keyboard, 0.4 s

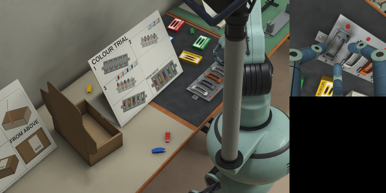R 367 1282 1490, 0 100 0, -63 0 -78, 44, tips 0 -30 147, 26 15 147, -26 15 147. Base. Camera 2131, 0 71 70, 100 0 0

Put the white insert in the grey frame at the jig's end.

> a61 r39 w30 e5 x1
